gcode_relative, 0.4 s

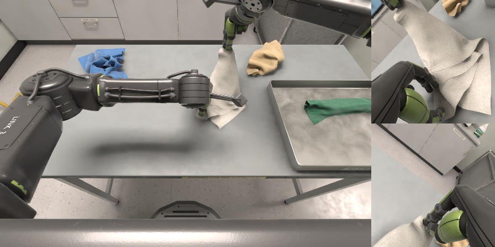R 608 -133 973, 1 1 -100, 100 0 1, 0, tips 14 38 124, 23 42 122, 7 48 126, -10 43 56, -22 42 51. L 457 -59 844, 2 -1 -100, -98 21 -3, 35, tips 15 -22 124, 24 -72 125, 6 -72 125, -10 -40 66, -21 -39 60. Base. Head 0 58. Camera 92 -1 1326, 53 0 -85, 0 -100 0

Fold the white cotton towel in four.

T2 G91 G1 X0.0 Y0.3 Z-6.1 A0.0 B0.0 C0.0 S35.1
